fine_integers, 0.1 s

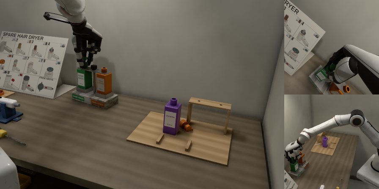R 681 427 1000, -1 1 -100, 85 53 0, 23, tips 21 44 177, 34 87 179, 9 89 178, -14 59 80, -31 60 72. Base. Camera 61 -552 1306, 67 65 -37, 71 -71 4
68143,42745,99964,-15227,-27331,-70,2283,2067,4411,17655,3431,8743,17880,865,8906,17764,-1434,5927,7982,-3107,5950,7230,0,0,0

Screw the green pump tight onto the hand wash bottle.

68108,42713,99925,-17484,-26045,-13,769,2242,5522,17368,3257,7955,17660,857,8540,17632,-1427,6112,7895,-3047,5946,7202,-8,13,-1
